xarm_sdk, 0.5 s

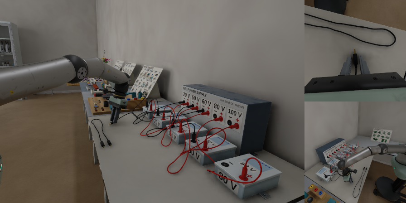R 595 377 25, -29 -4 -96, -15 99 0, 22. Base. Camera 236 -508 375, 55 80 -25, 83 -56 3
arm.set_servo_cartesian([595.4, 376.6, 24.6, 179.9, -16.7, -171.5])
arm.set_gripper_position(167)
base.move(0.0, 0.0, 0.0)

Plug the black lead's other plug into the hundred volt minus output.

arm.set_servo_cartesian([595.4, 376.0, 30.7, 179.9, -16.8, -171.3])
arm.set_gripper_position(0)
